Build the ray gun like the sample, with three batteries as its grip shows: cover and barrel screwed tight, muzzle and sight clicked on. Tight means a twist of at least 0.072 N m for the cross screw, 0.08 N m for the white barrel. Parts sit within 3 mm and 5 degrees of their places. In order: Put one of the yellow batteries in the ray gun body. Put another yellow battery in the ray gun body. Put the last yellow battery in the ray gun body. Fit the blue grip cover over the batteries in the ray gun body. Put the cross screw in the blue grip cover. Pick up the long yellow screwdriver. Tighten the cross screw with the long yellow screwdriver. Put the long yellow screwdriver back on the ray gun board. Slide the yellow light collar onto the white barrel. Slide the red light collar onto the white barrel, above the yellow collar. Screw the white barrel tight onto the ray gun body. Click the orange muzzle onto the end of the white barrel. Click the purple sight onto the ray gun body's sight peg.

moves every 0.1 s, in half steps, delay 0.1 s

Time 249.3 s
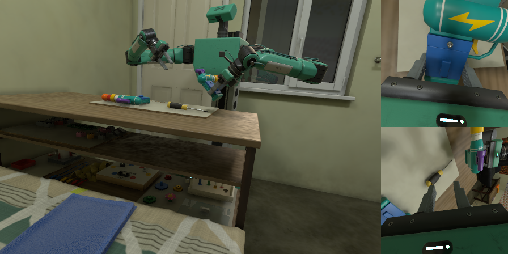C513 R462486535561570463560429463035e391470641 L522513493443576532540492591064e641478504

R403498560e490490584 L478510566520442457500
R422500548 L480514569522438457500
R444498532 L482514568522436457500
R468500521 L482514568521434459500
R490500510 L482512568516432462500
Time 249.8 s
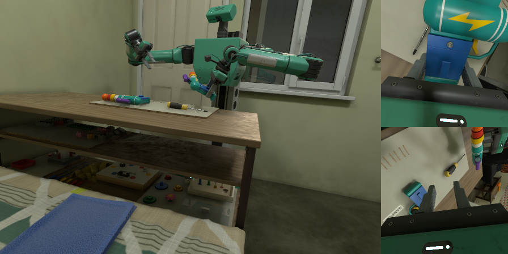C513 R441485548561570463560429463035e390468657 L517517510462591520477471593064e628476498

R497498504 L482512568509430466500
L482512568502428470500
R503498501 L481512567499428473500
L481512567499426473500e397504489
L483518566498428471500e394506493
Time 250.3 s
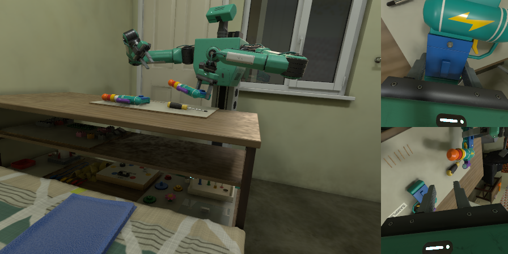C513 R440485549561570463560429463035e390468658 L511521528483598505419482555064e605476493

L485528562498434474500e399516502
L488536550499448480500e422524507
L494536528500470491500
L501526511501488497500
L504512503
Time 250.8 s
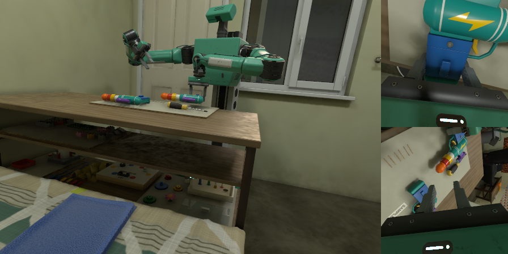C513 R439486549561570463560429463035e390468658 L508530540500600501401500513064e588481494

hold
L501496502498500501500
hold
hold
L502496499498500501500
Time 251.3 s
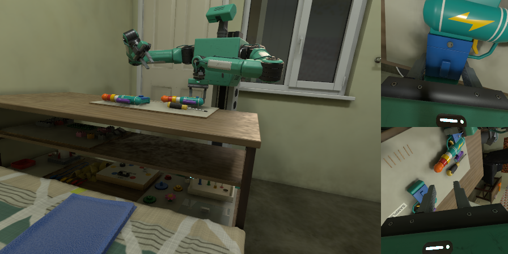C513 R440486549561570463560429463035e390468658 L508531540500600501401500513064e588482494

hold
R504498500
R506498499 L503496501498498501500
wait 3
L503498501
L503504501
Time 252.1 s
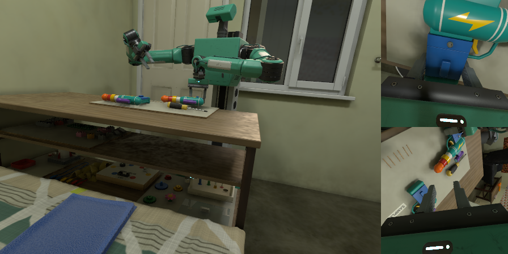C513 R440486548561570463560429463035e390468657 L508531540500600500401500512064e588482494

L502508499
L502508499
L501508502
L501508502
L503508501
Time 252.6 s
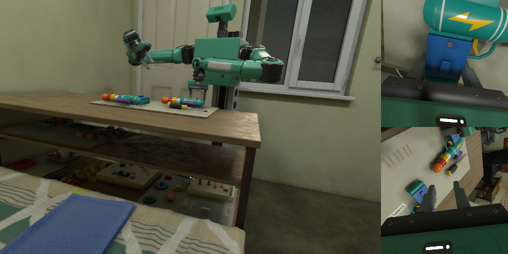C513 R440486548561570463560429463035e390468657 L508533540500600500401500512064e588483494

L503508501
L503496501
hold
hold
hold
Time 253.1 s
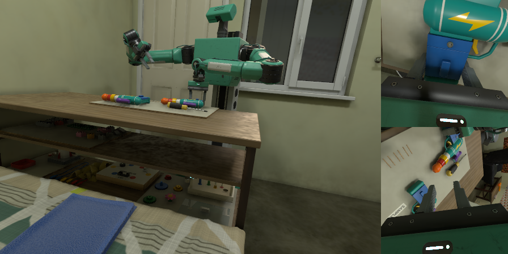C513 R440486548561570463560429463035e390468657 L508534540500600500401500512064e588483494

hold
hold
L503498501500500500514
hold
hold
hold
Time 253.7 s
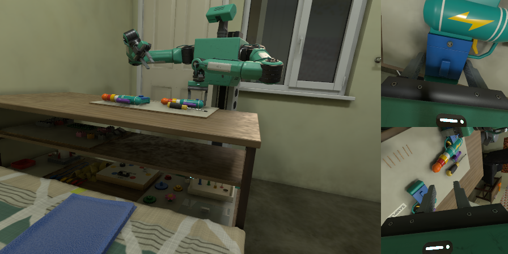C513 R440486549561570463560429463035e390468657 L508534540501600500401501512078e588483494

hold
L502486499
L502470499
L503448501
L501430502
L500418500
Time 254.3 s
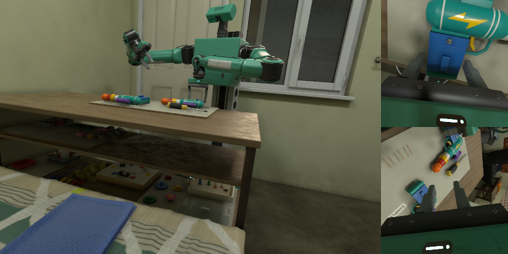C513 R440486548561570463560429463035e390468657 L508526540500600500401500512078e587479493

L503416501
L503418501e493444490
L503426501e494422489
L502440499e496434493
L501458502
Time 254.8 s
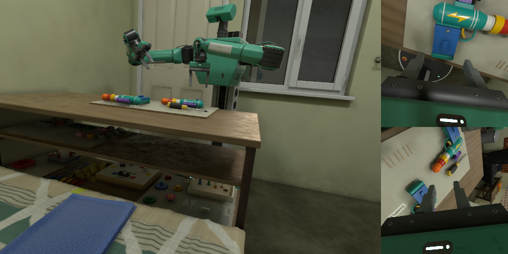C513 R440486549561570463560429463035e390469657 L508505540500600500401500512078e585463491

L503478501
L503492501
hold
hold
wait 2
L504500500
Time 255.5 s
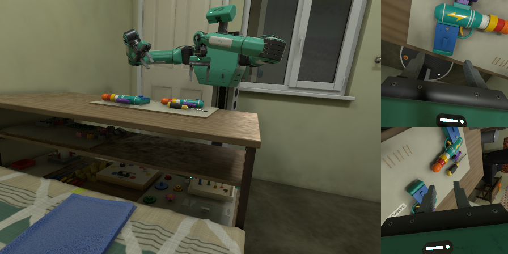C513 R440486548561570463560429463035e390469657 L508501540501600500401501512078e585461491

L506502499
hold
hold
hold
hold
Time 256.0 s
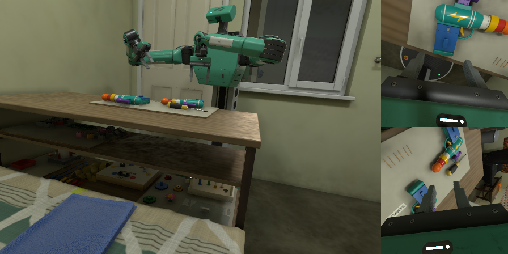C513 R440486549561570463560429463035e390469657 L508502540501600500401500512078e585462491

hold
hold
hold
hold
hold
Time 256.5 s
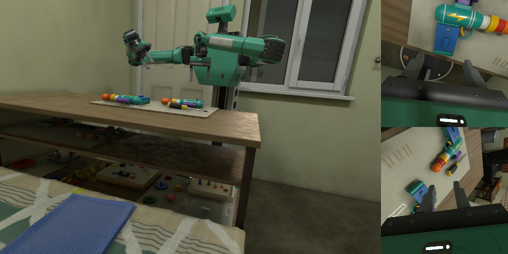C513 R440486549561570463560429463035e390469657 L508502540501600500401500512078e585461491

done
